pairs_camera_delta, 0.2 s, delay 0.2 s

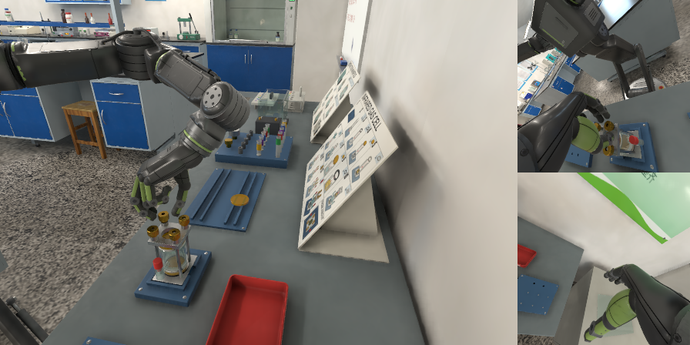R -297 15 56, -2 88 48, 90 22 -38, 96, tips 15 -12 123, 21 106 124, 4 106 125, -13 107 122, -28 104 102. L -175 70 550, -8 93 35, 96 -2 27, 25, tips 15 -27 124, 24 -67 126, 6 -67 125, -10 -40 66, -21 -39 60. Base. Camera 467, 1 -88 -48

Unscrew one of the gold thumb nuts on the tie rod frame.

R: position x=-1 y=+1 z=-1 | L: position x=+0 y=+5 z=+1 rotation rx=-0.1 ry=+35.5 rz=+19.3 grip=-9 thumb thumb_x=+0 thumb_y=-4 thumb_z=+0 index index_x=+0 index_y=+6 index_z=+0 middle middle_x=+0 middle_y=+5 middle_z=+0 ring ring_x=+0 ring_y=+0 ring_z=-1 little little_x=+0 little_y=+0 little_z=+0 | base forward=+0 left=+0 turn_left=+0.0
